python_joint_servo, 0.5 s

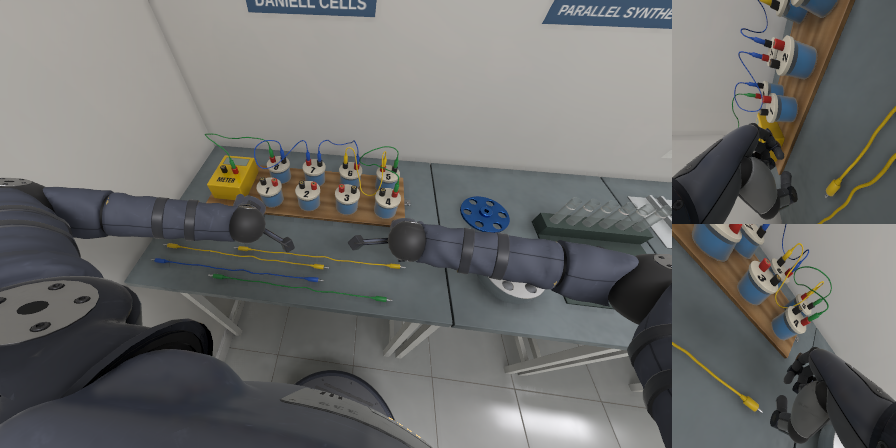R joints 73 18 -103 103 30 -81 78, 503 -13 71, 6 -23 -97, 97 25 0, 9, tips 18 30 106, 18 64 107, 7 44 74, -10 41 66, -21 39 59. L joints 54 71 -91 125 12 -88 65, 422 410 84, -8 59 -81, -99 -14 0, 9, tips 18 -30 106, 18 -64 107, 7 -44 74, -10 -40 66, -22 -39 59. Torso joints 792. Base. Camera 119 26 645, 56 21 -80, 35 -94 0
right.servo_j([1.267, 0.315, -1.794, 1.803, 0.520, -1.417, 1.361])
right.gripper.move(0.009)
right.move_thumb(0.018, 0.030, 0.106)
right.move_index(0.018, 0.064, 0.107)
right.move_middle(0.007, 0.044, 0.074)
right.move_ring(-0.010, 0.041, 0.066)
right.move_little(-0.021, 0.039, 0.059)
left.servo_j([0.947, 1.246, -1.582, 2.180, 0.204, -1.531, 1.132])
left.gripper.move(0.009)
left.move_thumb(0.018, -0.030, 0.106)
left.move_index(0.018, -0.064, 0.107)
left.move_middle(0.007, -0.044, 0.074)
left.move_ring(-0.010, -0.040, 0.066)
left.move_little(-0.022, -0.039, 0.059)
torso.move(0.792)
base.move(0.000, 0.000, 0.000)

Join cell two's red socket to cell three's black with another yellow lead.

right.servo_j([1.210, 0.209, -1.883, 1.719, 0.448, -1.528, 1.403])
right.move_index(0.018, 0.065, 0.107)
right.move_little(-0.021, 0.039, 0.060)
left.servo_j([0.829, 1.275, -1.627, 2.154, 0.129, -1.469, 1.322])
left.move_middle(0.006, -0.044, 0.074)
left.move_ring(-0.010, -0.040, 0.065)
left.move_little(-0.021, -0.039, 0.059)
